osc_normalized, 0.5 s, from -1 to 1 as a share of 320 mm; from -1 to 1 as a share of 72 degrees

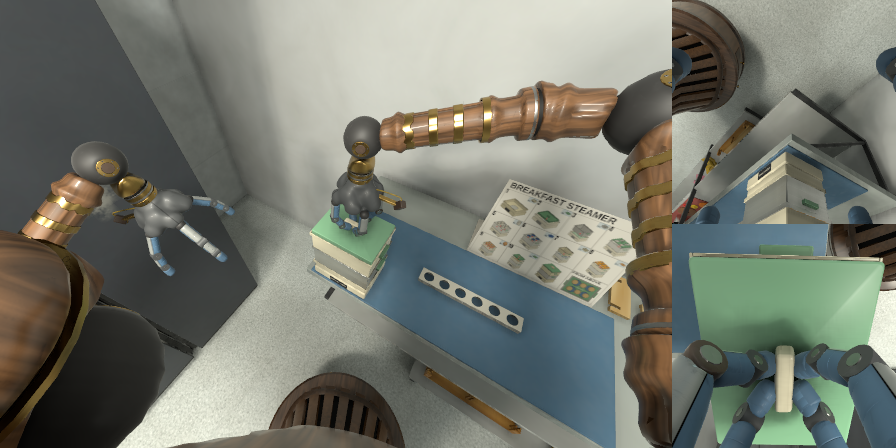R 561 66 1104, 0 0 -100, -44 90 0, 20, tips 0 -20 177, 19 2 177, 1 19 177, -20 -1 177. L 419 478 1095, 9 -26 -96, 44 88 -20, 195, tips 0 110 179, 110 0 179, 0 -110 179, -110 0 179. Base. Camera 109 20 1690, 59 13 -79, 22 -98 0

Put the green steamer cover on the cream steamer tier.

[0.001, 0.000, -0.003, 0.000, 0.000, 0.000, 0.70, -0.006, -0.059, 0.024, 0.070, 0.039, 0.029, 0.036, 0.064, 0.026, -0.061, -0.036, 0.024, 0.000, 0.000, 0.000, 0.000, 0.000, 0.000, -1.00, 0.000, 0.000, 0.000, 0.000, 0.000, 0.000, 0.000, 0.000, 0.000, 0.000, 0.000, 0.000, 0.000, 0.000, 0.000]
